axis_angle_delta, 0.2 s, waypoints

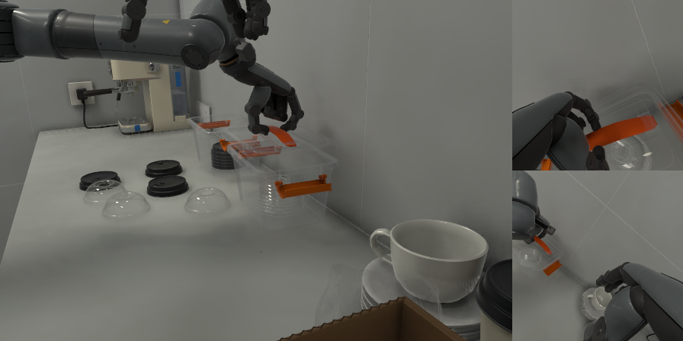R 597 -109 341, 0 0 -100, 100 0 0, 96, tips 17 -13 122, 29 106 124, 6 107 125, -18 107 121. L 806 156 152, -1 0 -100, -98 -19 1, 11, tips 17 -27 108, 25 -64 109, 6 -45 65, -13 -42 58. Camera 483 -551 336, 36 88 -31, 92 -38 -3

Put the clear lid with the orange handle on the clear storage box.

right position: 0.0 0.0 0.0
left position: 0.1 0.0 -0.4; rotation: 0.19 -0.98 0.01 0.7; gripper: 0.0; thumb: 0.1 -0.3 -0.1; index: 0.0 0.4 -0.2; middle: 0.0 0.0 0.0; ring: 0.0 0.0 0.0
